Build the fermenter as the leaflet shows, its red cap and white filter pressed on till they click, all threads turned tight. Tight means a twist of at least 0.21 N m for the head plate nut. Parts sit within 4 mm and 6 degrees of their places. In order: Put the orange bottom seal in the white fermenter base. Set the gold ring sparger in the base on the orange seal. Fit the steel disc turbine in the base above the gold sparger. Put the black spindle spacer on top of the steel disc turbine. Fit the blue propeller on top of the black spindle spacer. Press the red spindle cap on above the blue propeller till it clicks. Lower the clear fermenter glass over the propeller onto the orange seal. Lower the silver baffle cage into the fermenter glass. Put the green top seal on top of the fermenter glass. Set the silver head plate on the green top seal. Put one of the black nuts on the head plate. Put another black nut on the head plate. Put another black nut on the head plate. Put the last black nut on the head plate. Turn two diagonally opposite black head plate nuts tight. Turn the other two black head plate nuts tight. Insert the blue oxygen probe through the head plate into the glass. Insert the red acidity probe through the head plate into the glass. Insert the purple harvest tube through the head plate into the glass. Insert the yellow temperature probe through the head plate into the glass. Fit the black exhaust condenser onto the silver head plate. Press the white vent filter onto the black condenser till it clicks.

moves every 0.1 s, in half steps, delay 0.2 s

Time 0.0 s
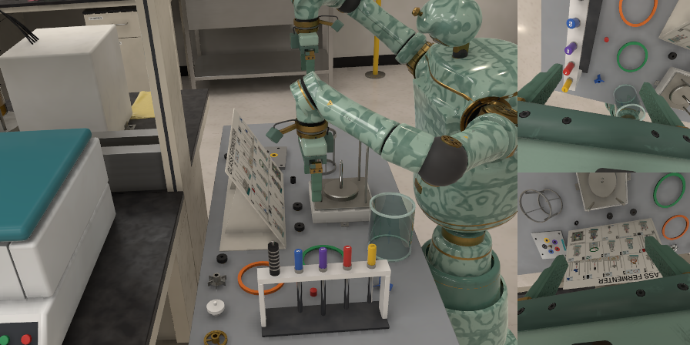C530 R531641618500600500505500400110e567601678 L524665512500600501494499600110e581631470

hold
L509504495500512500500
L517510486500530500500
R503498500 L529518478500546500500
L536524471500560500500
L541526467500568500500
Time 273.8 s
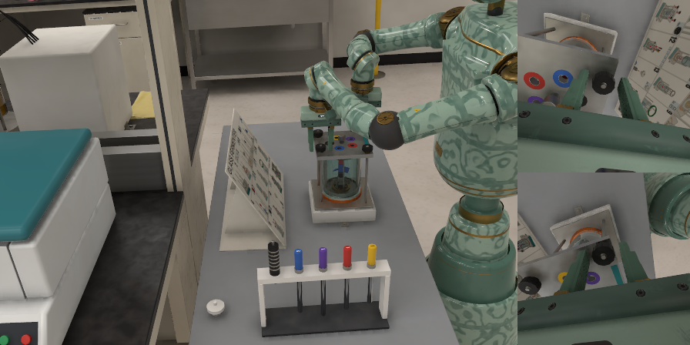C530 R572691631500600501599500487044e586646701 L538691603500600500400500501044e572648540

R500478500 L501476499500500500500
R500458506500494500500 L499460493500492500500
R499454520500472500500 L495458472499470501500
R495458535500450500500 L492468450497450500500
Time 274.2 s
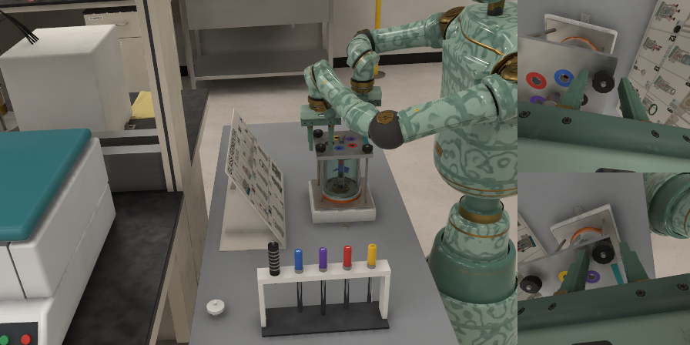C530 R571688631500600501599500488044e586643701 L538688603500600500400500501044e571645539

R493466545500438500500 L491482437499438499500
R493476548501434499500 L489492433497432497500
R493482548500434500500 L489496433496432498500
R493484548500432500500 L489500433496432498500
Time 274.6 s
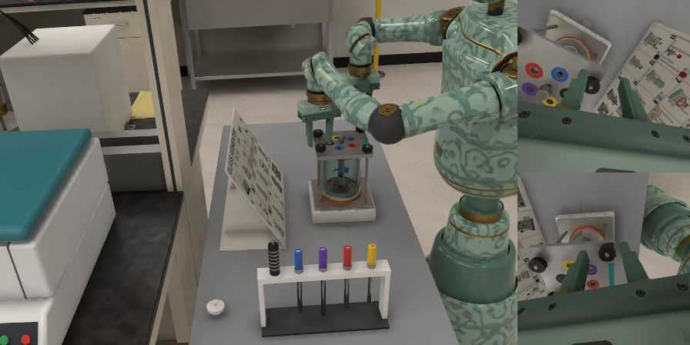C530 R570679640500600500596500526044e590634709 L536682591500600499408500462044e570638527

R494486549501432501500 L491502435497432497500
R493486548501434501500 L489500436499432499500
R491488549500432500500 L489500433499432499500
R493488548500432500500 L491502435499434496500
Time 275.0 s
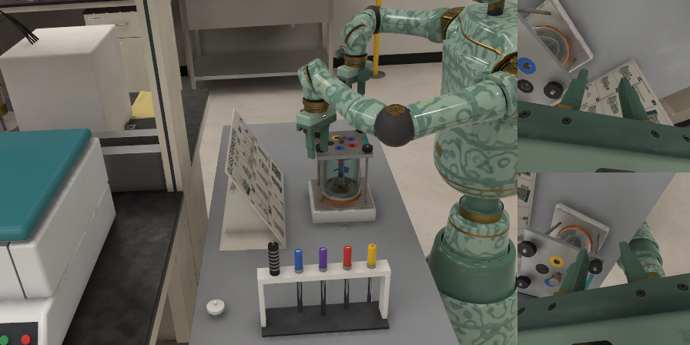C530 R569676650499600500570500571044e598628717 L533682576503600498440500420044e572634516

R493486551500432500500 L488502435499432496500
R491486549500434500500 L488502435499432499500
R491486549501432501500 L489502433500430497500
R494486549501430501500 L489502433500432497500
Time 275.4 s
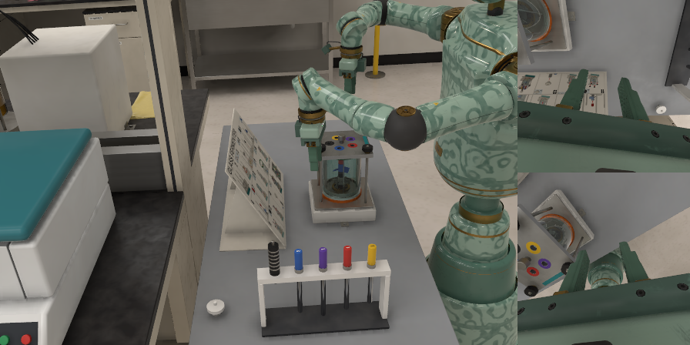C530 R566673663500600499520501598044e606623723 L530683560506600500495500400044e575632506

R494486549501432499500 L488502435500432497500
R493488548501432499500 L489500436500432497500
R491488549501432501500 L488502435500432497500
R493486548501434501500 L488502437501432499500
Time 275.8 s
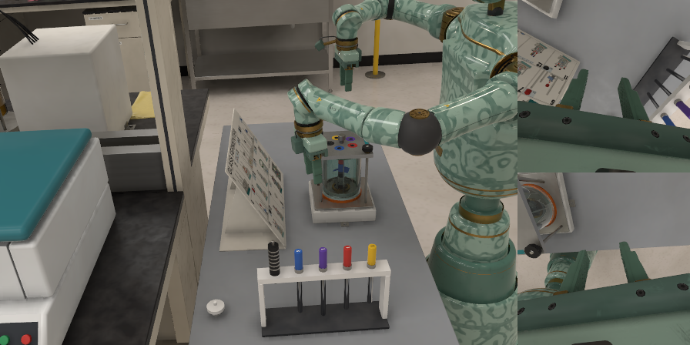C530 R565671672500600500474500596044e613621727 L528683547508600504541500409044e579630496

R494486549500432500500 L488502435501432499500
R493486548500434500500 L488504435501432499500
R494490541503444500500 L486504436501432499500
R496492531503456500500 L485504434501432499500
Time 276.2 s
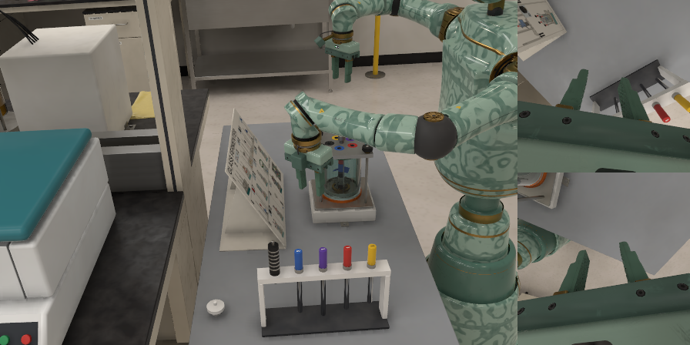C530 R563668683500600499430500571044e619619730 L525684533506599509581500442044e584629489

R498494516500476500500 L486506436503434500500
R500498506500492500500 L486506436503432500500
L487508433503432500500
L487508433501432501500
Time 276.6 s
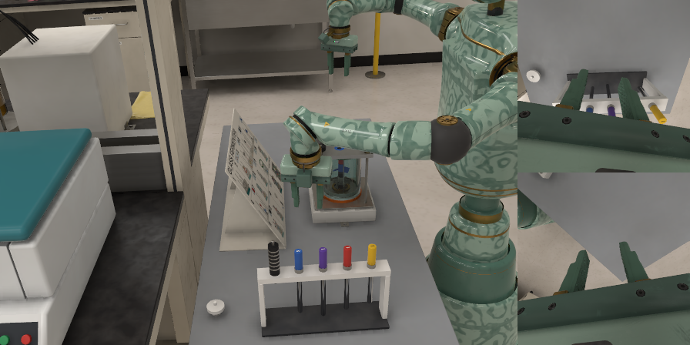C530 R563666689500600500413500549044e621619730 L521685518501599513600500492044e589628483

L486510436501432501500
L486510436503434503500
L486510439503438503500
L486512442501442501500e509496492
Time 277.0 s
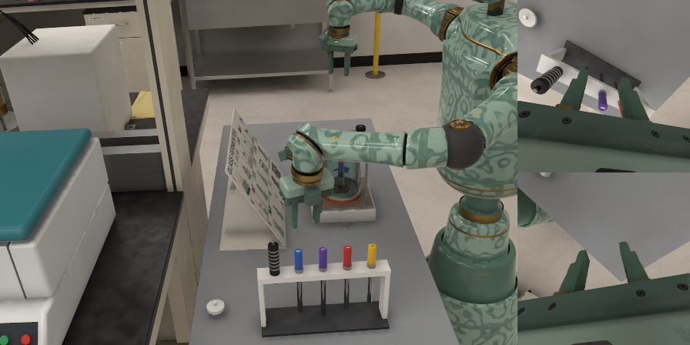C530 R563666689500600500413500549044e621619730 L518687504493599514590500543044e593629479

L491516459501458501500
L494514473499472501500
L499510487499488501500
hold
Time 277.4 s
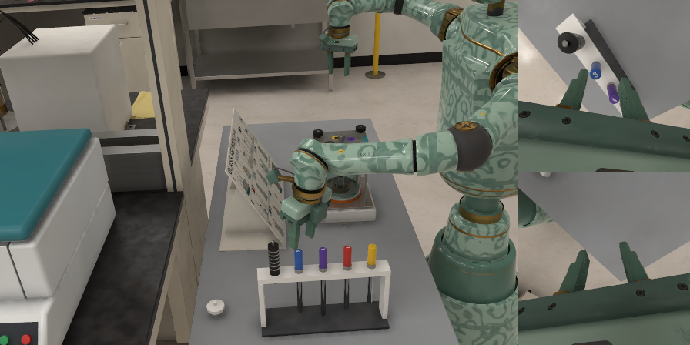C530 R562666689500600500413500549044e621619730 L515691493487598512567500574044e594629478

L500498500500500500500
L500498500
hold
L500500500500500500494
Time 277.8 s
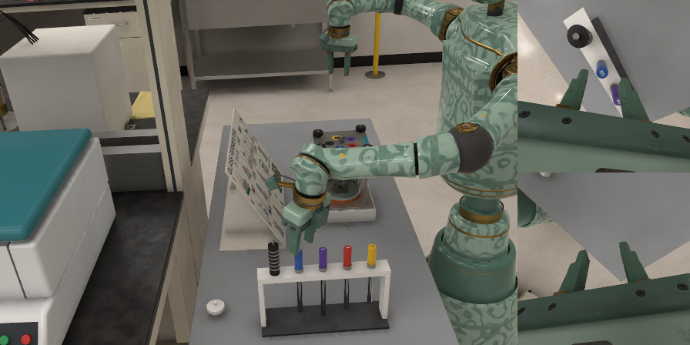C530 R563666689500600500413500549044e621619730 L515691492487598511565500576044e594629478

L494510503
L489520505
L489528505
L494532503
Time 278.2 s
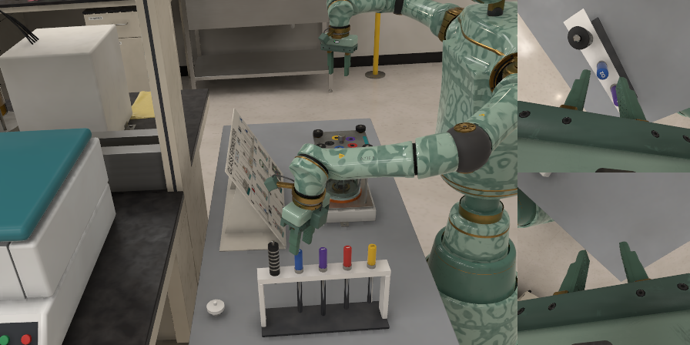C530 R563666689500600500413500549044e621619730 L514693492487598511564500577038e593630479

L500528500
L501522501
L501510501
hold
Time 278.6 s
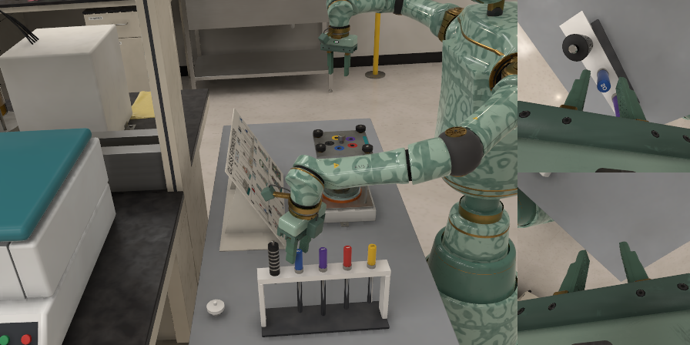C530 R563666689500600500413500549044e621619730 L513700492487598511564500576038e591633481

hold
L501500499500500500462
hold
hold
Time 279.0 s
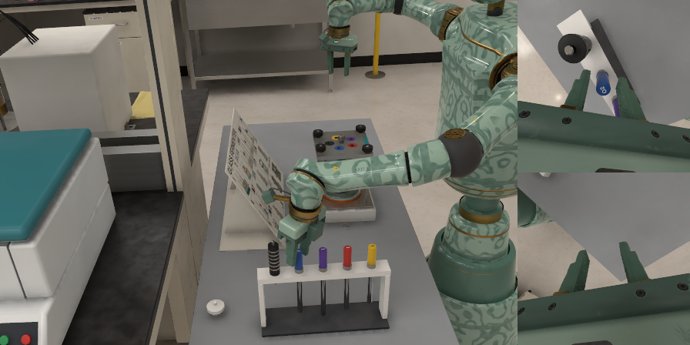C530 R563666689500600500413500549044e621619730 L513700492487598511565500576037e592634481

hold
L500484500
L500460500
L501436501
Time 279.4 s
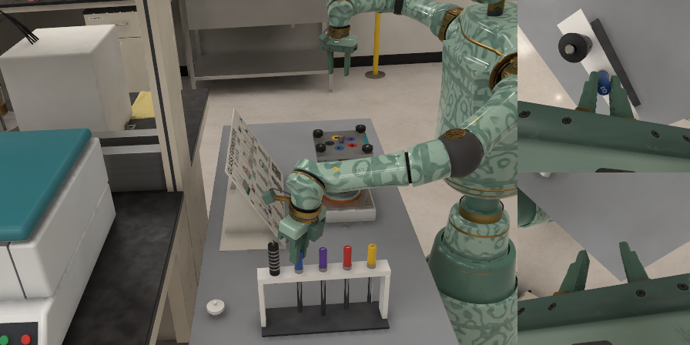C530 R562666689500600500413500549044e621619730 L513700492487599511565500576017e592633481

L501420501
L500414500
L499414499e500458500
L499414501
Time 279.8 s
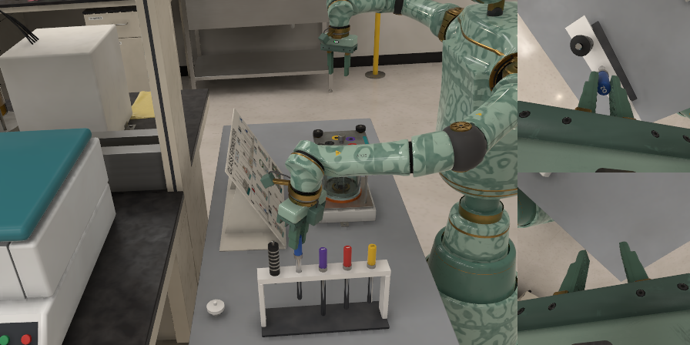C530 R563666689500600500413500549044e621619730 L513685493487598511565500576017e593627479

L501414504
L510428529
L522448570
L532462599
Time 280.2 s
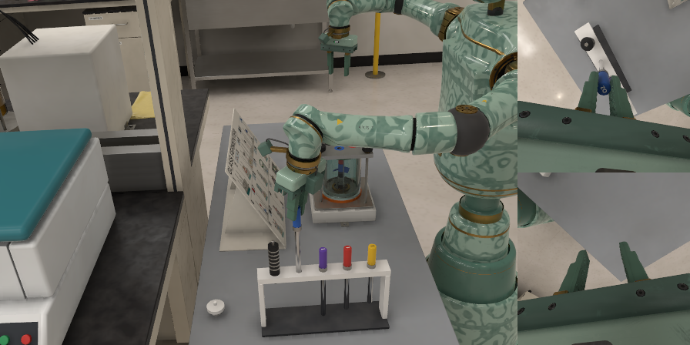C530 R562666689500600500413500549044e621619730 L513667493487598511565500576017e593618479

L537470610
L539472612
Re499500501 L540472613e490470515
L539474612503500500500e487468521
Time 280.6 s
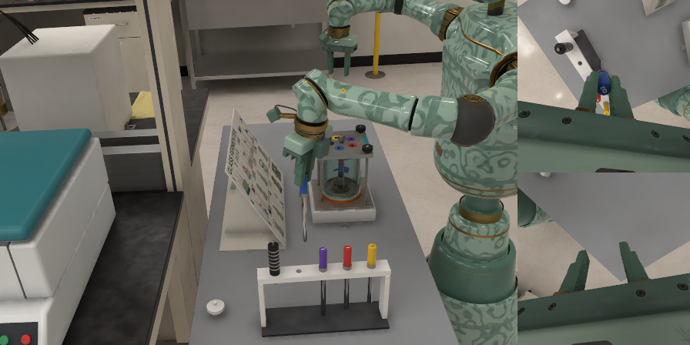C530 R563666689500600500413500549044e621619730 L521658518487599511565501576017e593614480

L539474614
L539474614
L539474614
L537476613
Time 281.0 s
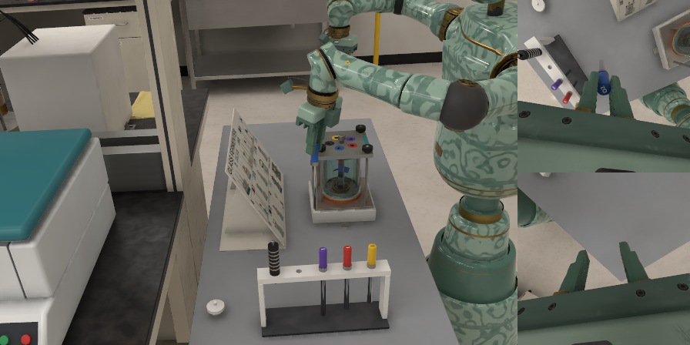C530 R563666689500600500413500549044e621619730 L530652543486598511564500577017e589607486

L539476612
L539480612
L537482610
L539486612
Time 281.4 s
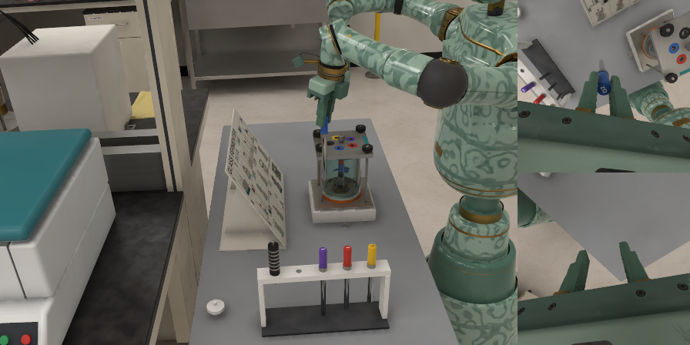C530 R562666689500600500413500549044e621619730 L537648565487598511564500577017e582599499

L539490614
L537494610
L534498600
L528502583
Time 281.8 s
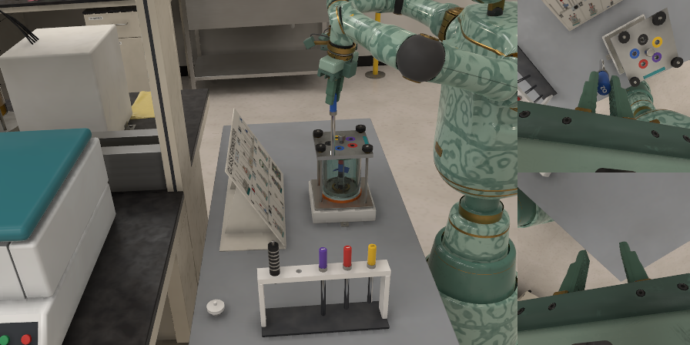C530 R562666689500600500413500549044e621619730 L546646590487599511564500577017e577593518

L522504559
L512504533
hold
hold
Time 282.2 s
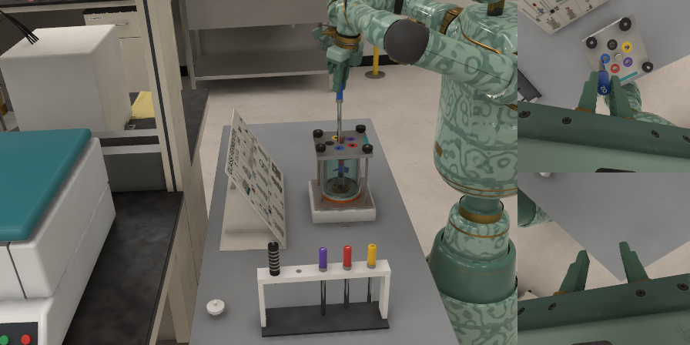C530 R563667689500600500413500549044e621619730 L552646606487599511564500577017e576592530

hold
hold
hold
hold
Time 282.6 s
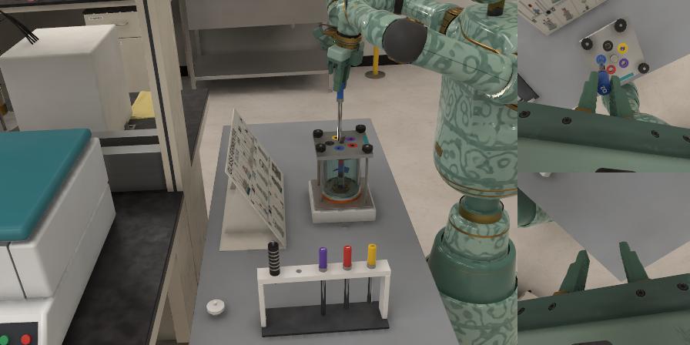C530 R563666689500600500413500549044e621619730 L552647607487598511564500577017e576592530

hold
L503512500
L504524499500500503500
L504520499
L501510499
L501508499
